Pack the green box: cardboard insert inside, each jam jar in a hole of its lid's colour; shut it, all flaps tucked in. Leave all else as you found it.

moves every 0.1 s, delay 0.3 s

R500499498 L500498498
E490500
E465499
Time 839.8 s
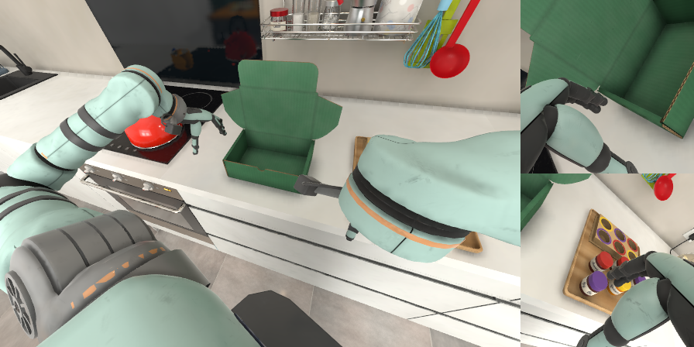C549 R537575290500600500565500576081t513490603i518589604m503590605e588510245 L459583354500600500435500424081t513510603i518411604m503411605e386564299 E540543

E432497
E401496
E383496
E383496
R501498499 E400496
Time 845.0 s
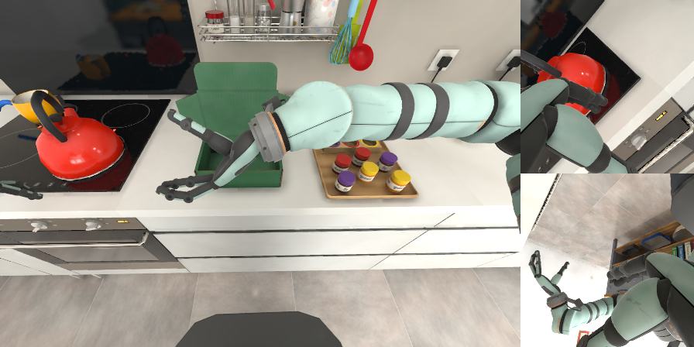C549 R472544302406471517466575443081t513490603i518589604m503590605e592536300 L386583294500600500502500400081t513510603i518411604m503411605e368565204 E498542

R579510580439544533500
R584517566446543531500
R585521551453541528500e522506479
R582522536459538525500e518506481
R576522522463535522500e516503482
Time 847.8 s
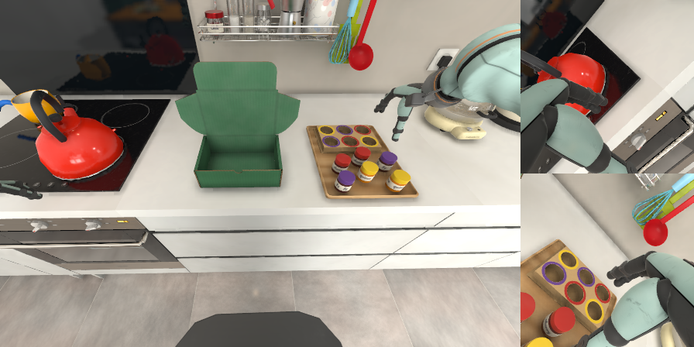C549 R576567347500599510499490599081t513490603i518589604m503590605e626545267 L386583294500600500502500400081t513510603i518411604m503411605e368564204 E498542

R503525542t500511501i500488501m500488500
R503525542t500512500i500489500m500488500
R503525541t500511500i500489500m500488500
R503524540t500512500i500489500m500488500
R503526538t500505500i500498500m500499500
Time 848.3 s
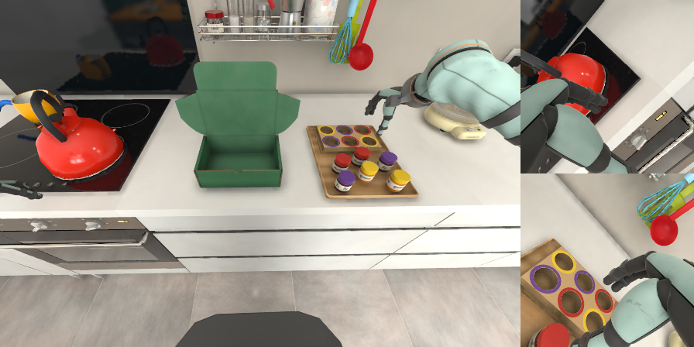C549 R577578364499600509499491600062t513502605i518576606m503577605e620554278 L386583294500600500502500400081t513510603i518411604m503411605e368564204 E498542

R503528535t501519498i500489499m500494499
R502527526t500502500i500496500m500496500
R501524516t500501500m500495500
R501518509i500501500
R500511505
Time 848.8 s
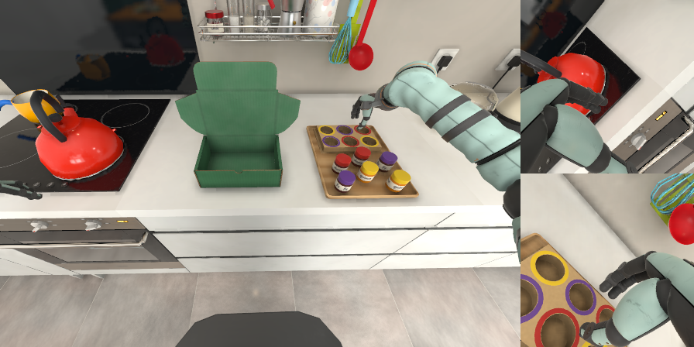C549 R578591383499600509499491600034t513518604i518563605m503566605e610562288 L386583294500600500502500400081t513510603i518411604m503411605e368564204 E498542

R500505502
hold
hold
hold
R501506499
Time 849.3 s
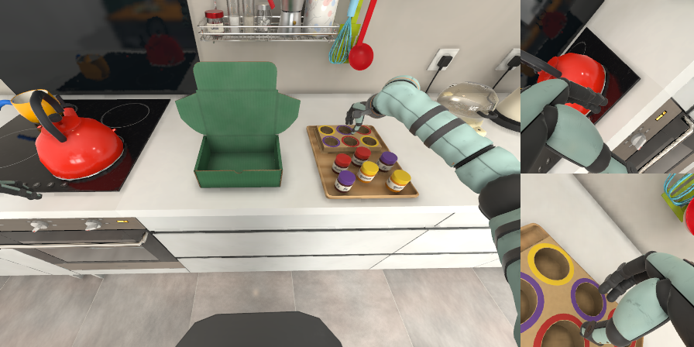C549 R578599387500599510499490599035t513515605i518563605m504563605e605566291 L386583294500600500502500400081t513510603i518411604m503411605e368564204 E498542

R501514498
R501517498
R501516499t500503500i500497500m500497500
R501514499t500505500i500495500m500495500
R500512499t500505500i500495500m500495500
R500507498t500505500i500495500m500495500
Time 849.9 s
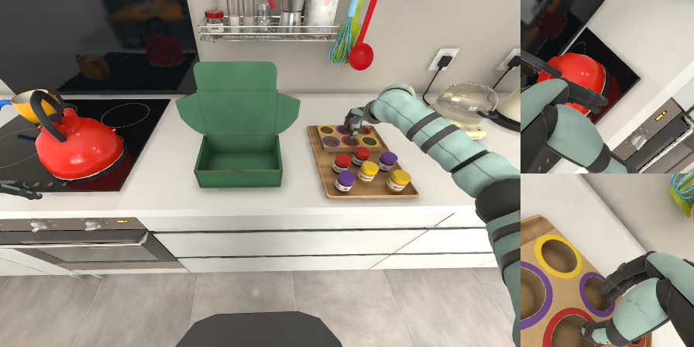C549 R578604387500599510499490599035t513515605i518563605m504563605e605569290 L386583294500600500502500400081t513510603i518411604m503411605e368564204 E498542

Rt500504500i500495500m500495500
Rt500504500i500495500m500495500
Rt500505500i500495500m500495500
Ri500499500m500500499
Rt500505500i500501500m500501500
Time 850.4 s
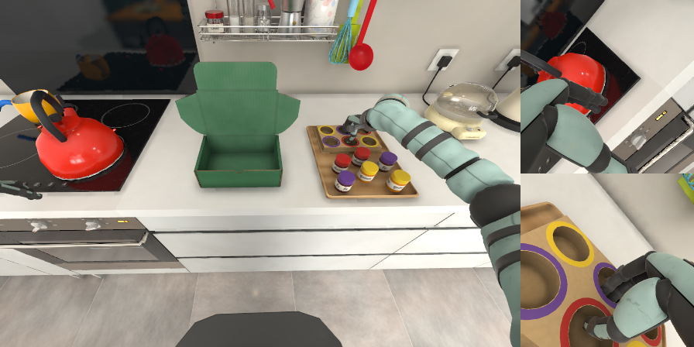C549 R578609387500599510499490599022t513521605i518556605m504556605e605571290 L386583294500600500502500400081t513510603i518411604m503411605e368564204 E498542

Rt500506500
Rt500502499i500497499
Rt500505498i500494498m500498499
Rt500509497i500491498m500496499
Rt501510497i499491498m500496499
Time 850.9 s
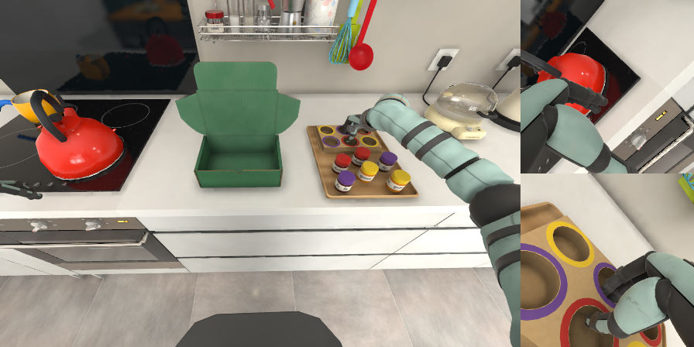C549 R578609387500599510499490599017t513526605i518555606m503555605e605571290 L386583294500600500502500400081t513510603i518411604m503411605e368564204 E498542

Rt501510497
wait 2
R501480499
R501462499
R497455494
R493457486
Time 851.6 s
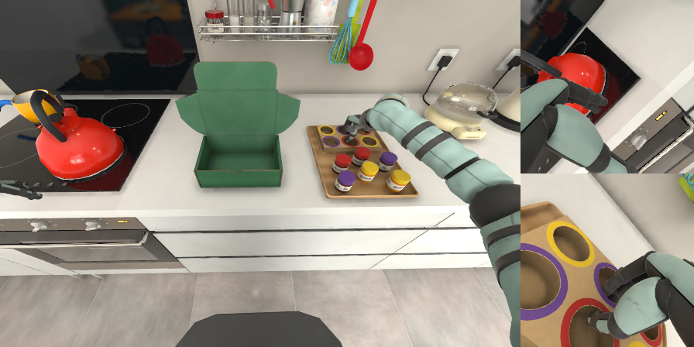C549 R578609387500599510499490599014t513527604i517553606m503554605e605570290 L386583294500600500502500400081t513510603i518411604m503411605e368564204 E498542

R485469472
R478483460
R474492454
R472496452
R470498453
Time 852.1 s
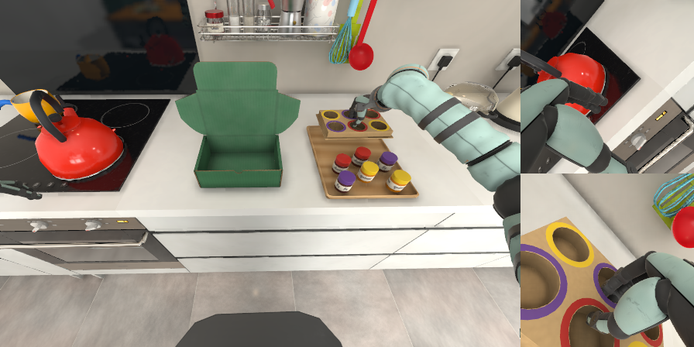C549 R575590381500599511499489599014t513527604i517553606m503554605e609563288 L386583294500600500502500400081t513510603i518411604m503411605e368564204 E498542

R468500455499499500500
R461500463
R454499473
R448499484
R446500494
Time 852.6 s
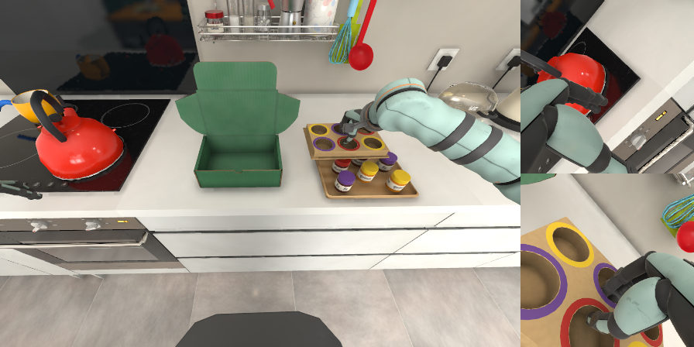C549 R557588354501599511498489599014t513527604i517553606m503554605e615561283 L386583294500600500502500400081t513510603i518411604m503411605e368564204 E498542

R445500499
R445499500
R446499500
R447499500
R447498500
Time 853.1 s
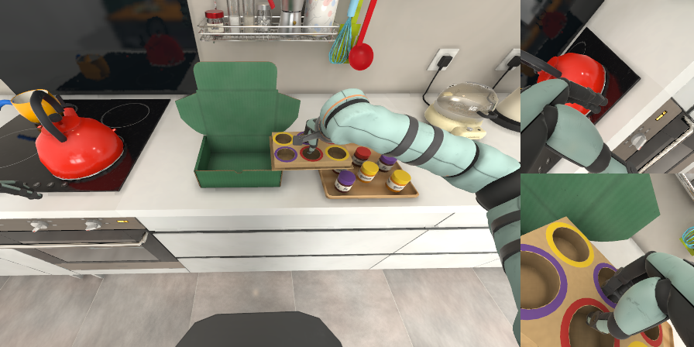C549 R528588349500599510498490599014t513527604i517553606m503554605e595563298 L386583294500600500502500400081t513510603i518411604m503411605e368564204 E498542

R448498500
R453499500
R462499500
R473499500
R483499500
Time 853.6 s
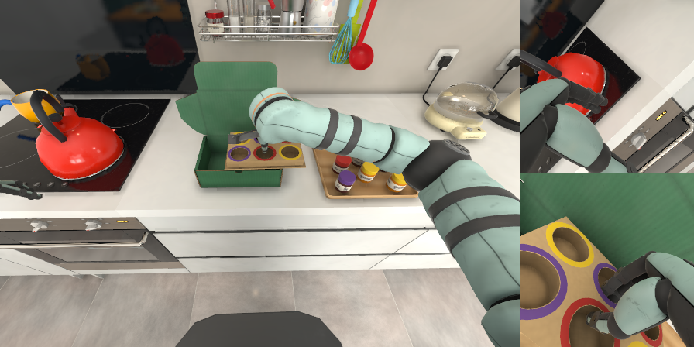C549 R501589350501599510498490599014t513527604i517553606m503554605e573562306 L386583294500600500502500400081t513510603i518411604m503411605e368564204 E498542

R492499499
R499498499
hold
hold
hold
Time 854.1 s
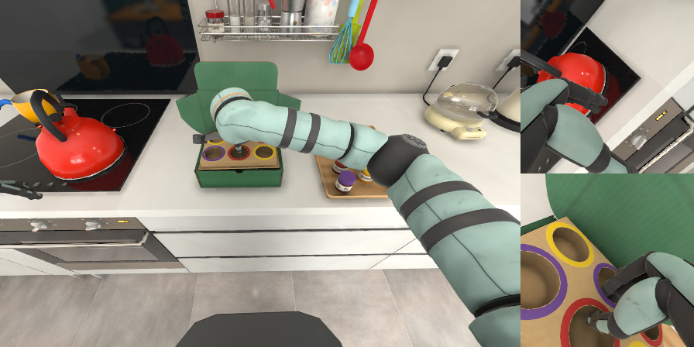C549 R487589351500599510498490599014t513527604i517553606m503554605e560561308 L386583294500600500502500400081t513510603i518411604m503411605e368564204 E498542

hold
hold
R502498499
hold
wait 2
R501502503501500501500
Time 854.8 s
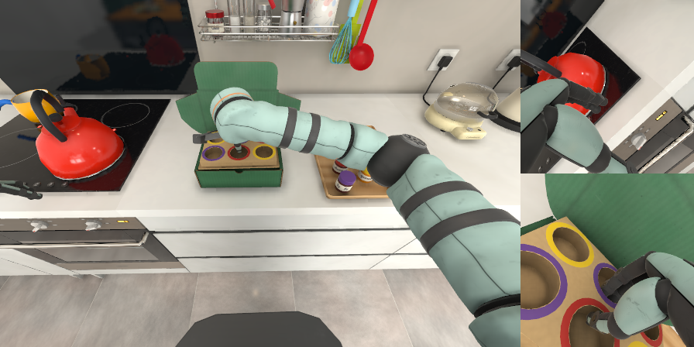C549 R487589351500599511498489599014t513527604i517553606m503554605e560561308 L386583294500600500502500400081t513510603i518411604m503411605e368564204 E498542

R501506507501500502500
R501512505501500502500
R501517501
R501522499
R501525499
R501526499
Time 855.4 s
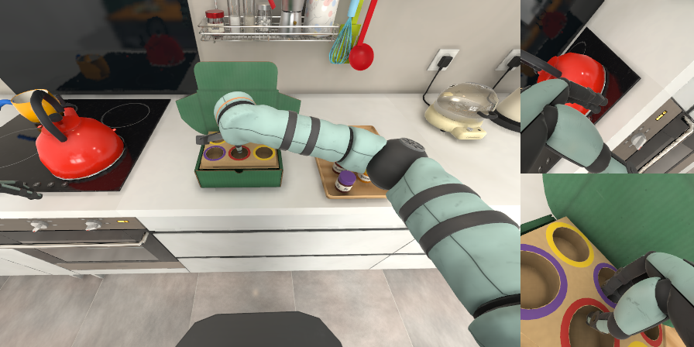C549 R487592353498599512498488599014t513527604i517553606m503554605e561563307 L386583294500600500502500400081t513510603i518411604m503411605e368564204 E498542

R501525499t500510497i500492497
R501520499
R501512499t500507498i500494498m500498499
R501505499t500503500i500498500m500499500
Rt501500500i500501500m500501500
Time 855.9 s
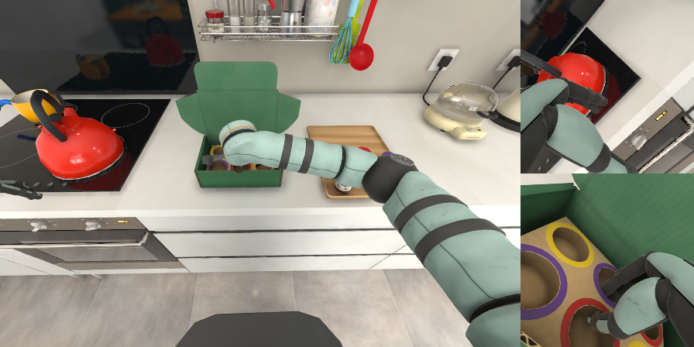C549 R487606353498599512498488599014t513527604i517553605m503554605e561571306 L386583294500600500502500400081t513510603i518411604m503411605e368564204 E498542

Rt501499500i500501500m500501500
R501500499t501498500i500502500m500502500
Rt500497500i500502500m500503500
Rt500493500i499506500m500506500
Rt500487500i500509500m500508500
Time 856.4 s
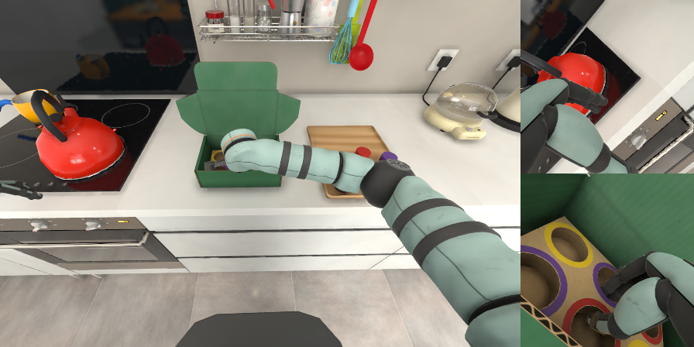C549 R487610353498599512498488599016t512526604i518554606m503555605e561573305 L386583294500600500502500400081t513510603i518411604m503411605e368564204 E498542

Rt501486501i500507500m500506500
Rt501486501
Rt500487501
Rt500488501
Rt500490500
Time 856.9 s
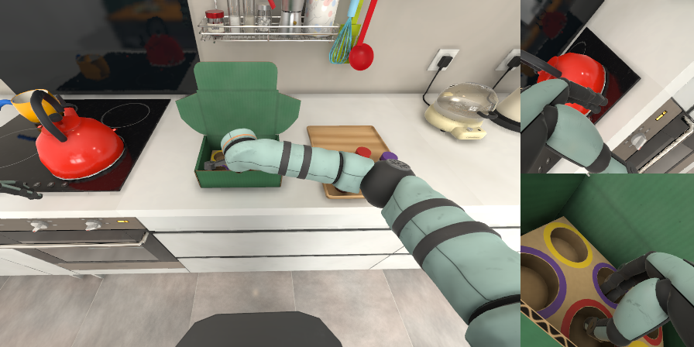C549 R487610353498599512498488599032t513519604i517563606m503563605e561573305 L386583294500600500502500400081t513510603i518411604m503411605e368564204 E498542

hold
hold
Rt499496501
hold
Rt500499501
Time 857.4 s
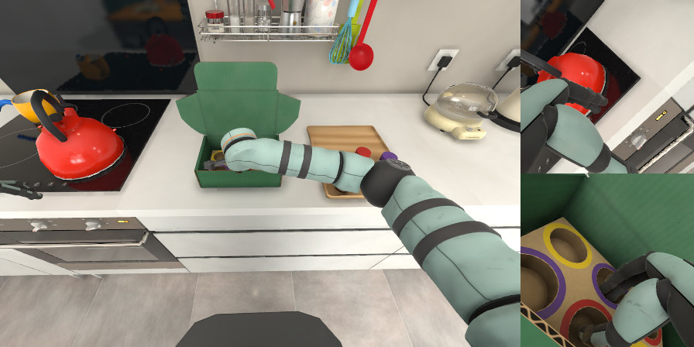C549 R487610353498599512498488599041t513511604i517564606m503564606e561573305 L386583294500600500502500400081t513510603i518411604m503411605e368564204 E498542

R501501499t500501500
R501489499t500502500
R501472499t500499500i500503500m500503500
R501460499t500495500i500509500m500509500e498477506
R501457498
R507460498500499500500
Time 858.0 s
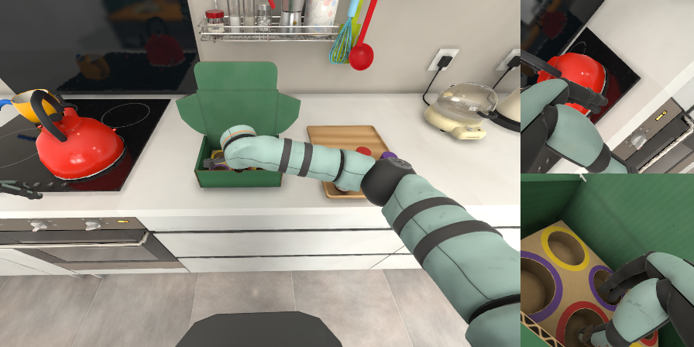C549 R487606353498599511498488599041t513510605i517564606m503564606e561572305 L386583294500600500502500400081t513510603i518411604m503411605e368564204 E498542

R515466499500496500500
R529478499500491500500
R543491498500486500500
R550499498500483500500
R552501497500483499500
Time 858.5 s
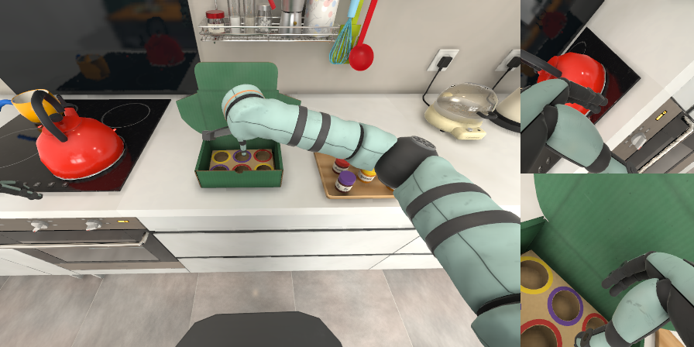C549 R491587353497599512494488599055t513505605i517572606m503573605e564561308 L386583294500600500502500400081t513510603i518411604m503411605e369564204 E498542

R551502497500483499500
R550502497500483500500
R550501497500483500500
R550501498500483499500
R551501498500483499500
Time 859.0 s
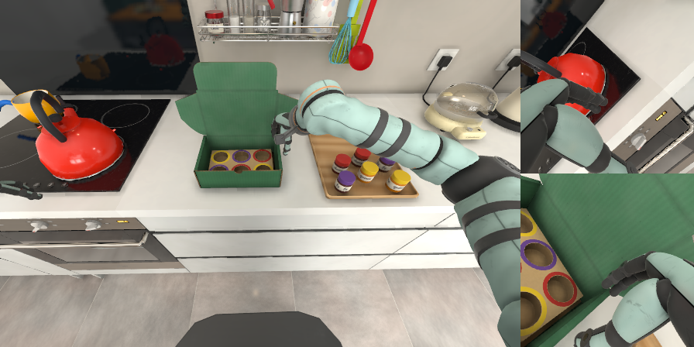C549 R517587352495599511463488592055t513505605i517573606m503573605e592565299 L386583294500600500502500400081t513510603i518411604m503411605e368564204 E498542

R551501498500483500500
R551501498500483500500
R550502498500483499500
R543503498501485499500e513504482
R534505498501488499500
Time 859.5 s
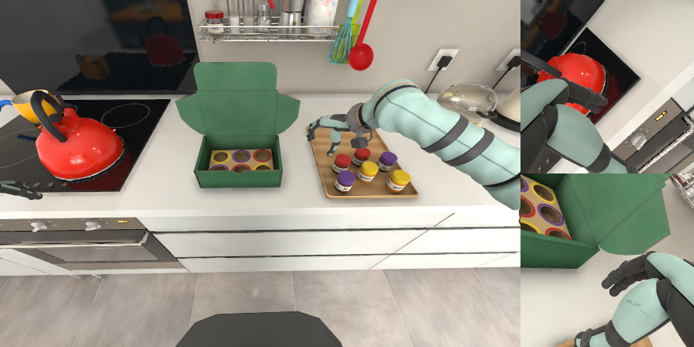C549 R544588351491599509436488576055t513505605i517573606m503573605e614565282 L386583294500600500502500400081t513510603i518411604m503411605e368565204 E498542

R521508499500492499500
R508510499
R501507499
R500502499
hold
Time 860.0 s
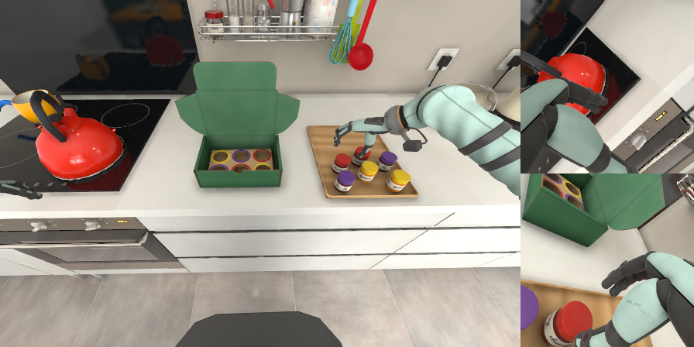C549 R562591350490599508421487560055t513505605i517573606m503573605e621566273 L386583294500600500502500400081t513510603i518411604m503411605e368564204 E498542

hold
R500499499
hold
R499499499
R499499499
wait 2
R501508499
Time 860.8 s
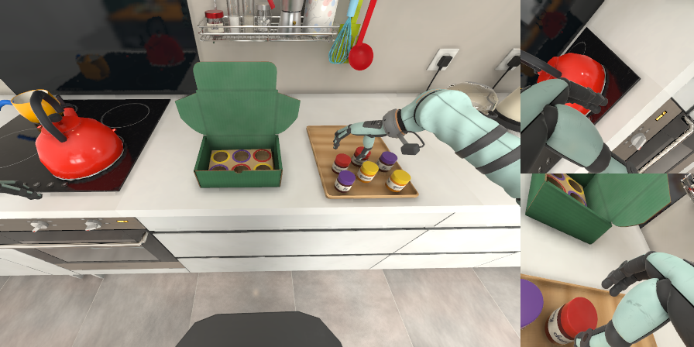C549 R562593350491599508421488560055t513505605i517573606m503573605e621567273 L386583294500600500502500400081t513510603i518411604m503411605e368564204 E498542

R501517499t500502500i500499500m500497500
R501518499t500507500i500493500m500495500
R501516499t500510500i500491500m500495500
R500509499t500504500i500497500m500495500
Rt500504500i500497500m500495500
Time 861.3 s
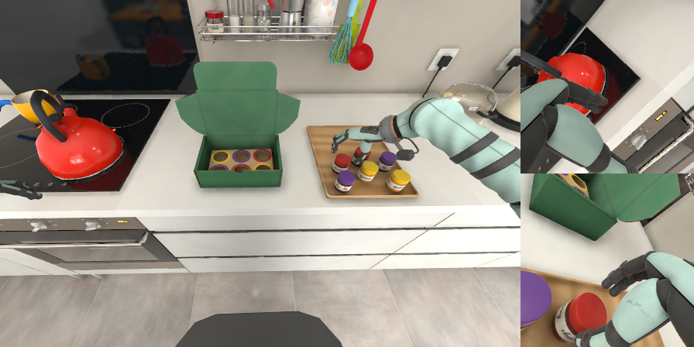C549 R562598350491599508421488560053t513506605i517572606m503571606e621569272 L386583294500600500502500400081t513510603i518411604m503411605e368564204 E498542

R500499499t500506499i500494499m500497499
Rt502525494i500481496m500492498
Rt504539485i500472491m500487496
Rt504534488i499475493m500489497
Rt503526492i498480495m501493498
Rt502518496i498485497m501496499
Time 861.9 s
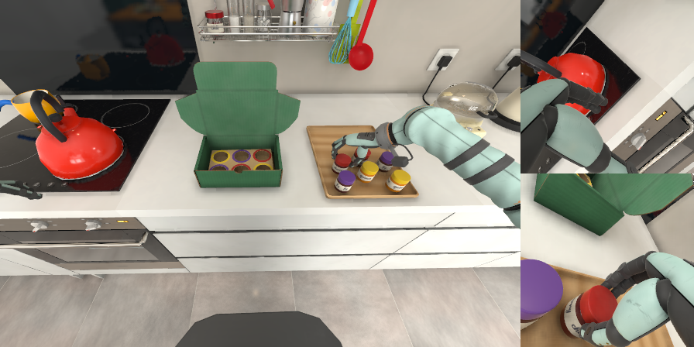C549 R562602350491599508421488560037t512515604i518564605m503564605e621572272 L386583294500600500502500400081t513510603i518411604m503411605e368564204 E498542

Rt502512498i499489498m501498499
Rt501508499i500492499m500499500
R501488499t501512498i500489498m500497499
R501470499t501514497
R499458499t502518496i499486497m500494499
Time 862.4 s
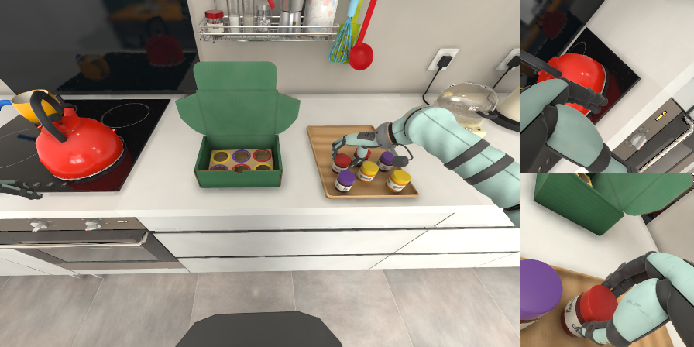C549 R562602350491599508421488560037t512515604i518564605m503564605e621572272 L386583294500600500502500400081t513510603i518411604m503411605e368564204 E498542

R496453499
R485460501500499500500
R467473504500498500500
R454486506500497500500
R448494507500496501500
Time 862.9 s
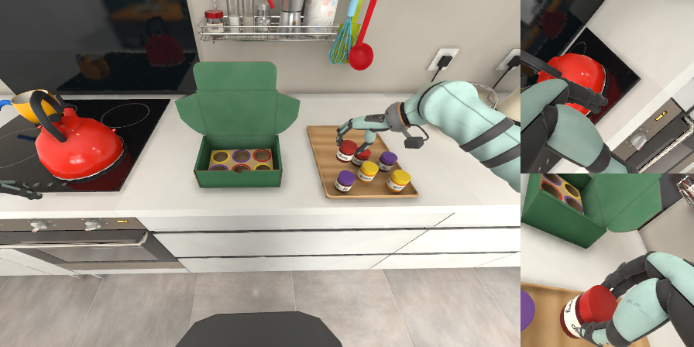C549 R561584351491599508421488560036t513514604i518564605m503563605e620562276 L386583294500600500502500400081t513510603i518411604m503411605e368564204 E498542

R447499507500496501500
R447500507500496500500
R446500507501497500500
R446500506501497501500
R450500506500496501500
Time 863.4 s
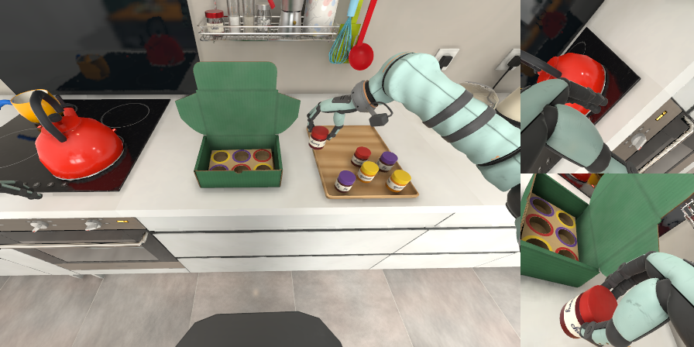C549 R538580354490599506417488555036t513514604i517564605m503563605e609562289 L386583294500600500502500400081t513510603i518411604m503411605e368564204 E498542

R457500505
R467500504501498500500
R478499502
R487498501501499501500
hold
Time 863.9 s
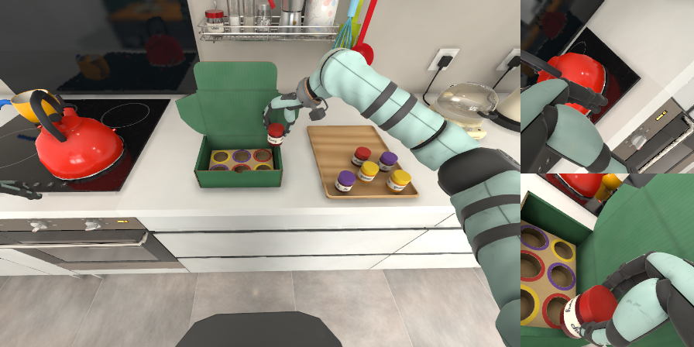C549 R510580358490599505414489550036t513514604i517564605m503563605e589561301 L386583294500600500502500400081t513510603i518411604m503411605e368564204 E498542

hold
hold
hold
Rt500517497m501495499
R502498498
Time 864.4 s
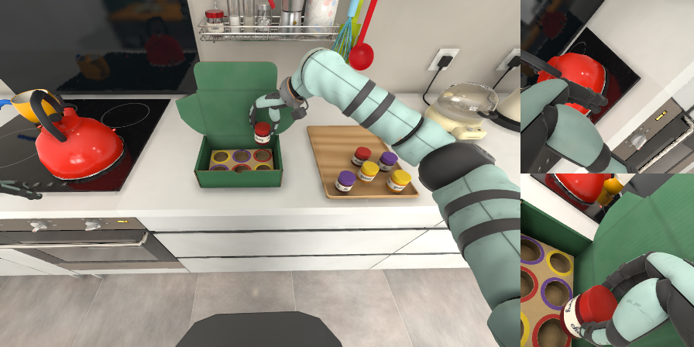C549 R503580360490599506413488548036t513514604i517564605m503563605e583561304 L386583294500600500502500400081t513510603i518411604m503411605e368564204 E498542

hold
hold
hold
R501512503
R501525506
R501530504
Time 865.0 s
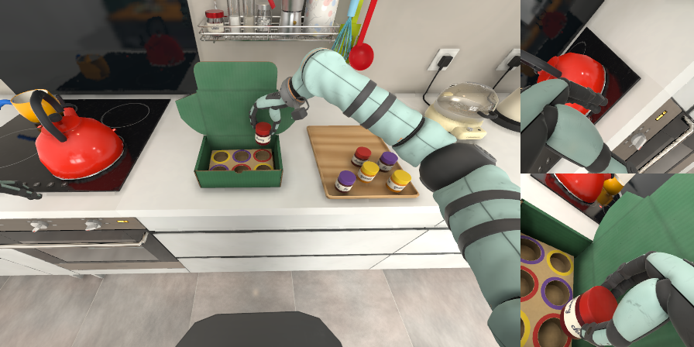C549 R503580359490599506413488548037t512514605i517563605m503563605e583561304 L386583294500600500502500400081t513510603i518411604m503411605e368564204 E498542

R501530501500500500500t502518496
R501524499
R501517498
R501514499
R501513499t502514498i500490499m500496500
